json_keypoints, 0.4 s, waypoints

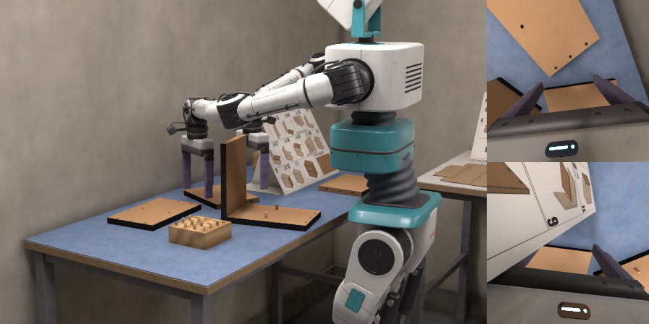R 479 -117 51, 0 0 -100, -86 51 0, 128. L 582 60 51, 0 0 -100, 86 -51 0, 128. Base. Camera -555 1942 605, 45 -87 -21, -89 -46 0
{"right": {"points": [478.8, -116.5, 171.2, 542.2, -154.3, 51.2, 415.0, -79.4, 51.3]}, "left": {"points": [581.3, 59.4, 171.2, 645.6, 22.3, 51.4, 518.1, 97.3, 51.1]}, "base": [0.0, 0.0, 0.000]}

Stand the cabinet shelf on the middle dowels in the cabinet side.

{"right": {"points": [483.3, -116.4, 156.2, 546.6, -154.2, 36.2, 419.4, -79.2, 36.2]}, "left": {"points": [583.1, 55.9, 157.2, 647.4, 18.7, 37.3, 519.9, 93.7, 37.0]}, "base": [0.0, 0.1, 0.000]}
